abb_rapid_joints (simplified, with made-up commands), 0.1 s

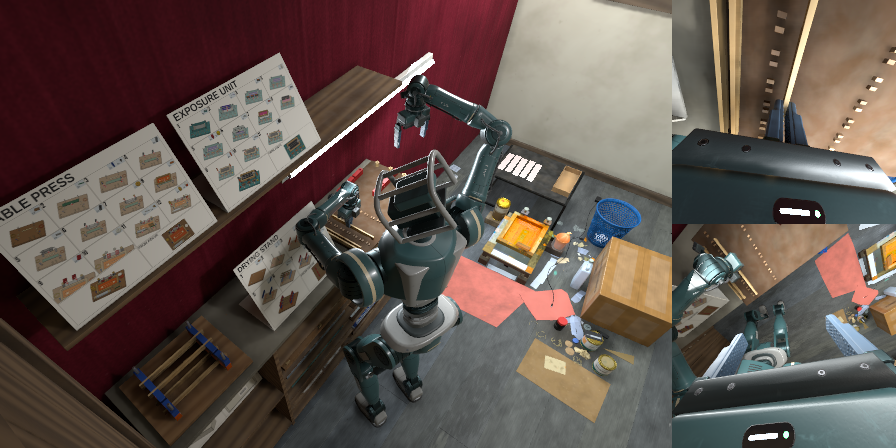R joints 163 35 -129 84 -38 108 -143, 372 -238 498, 0 0 -100, 0 -100 0, 110. L joints 78 2 -91 69 -101 84 88, 485 -51 42, 0 0 -100, 35 -94 0, 5. Torso joints 427. Base. Camera -550 663 1430, 57 -35 -74, -54 -84 -1
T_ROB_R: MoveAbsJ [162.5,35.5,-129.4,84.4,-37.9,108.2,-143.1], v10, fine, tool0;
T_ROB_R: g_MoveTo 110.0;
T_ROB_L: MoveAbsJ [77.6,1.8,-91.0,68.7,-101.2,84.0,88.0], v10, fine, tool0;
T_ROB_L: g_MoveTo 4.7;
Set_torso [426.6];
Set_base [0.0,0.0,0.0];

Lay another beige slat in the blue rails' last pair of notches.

T_ROB_L: MoveAbsJ [80.2,3.8,-89.5,73.2,-99.4,86.8,88.5], v200, fine, tool0;
T_ROB_L: g_MoveTo 0.0;
Set_base [0.0,0.2,0.0];
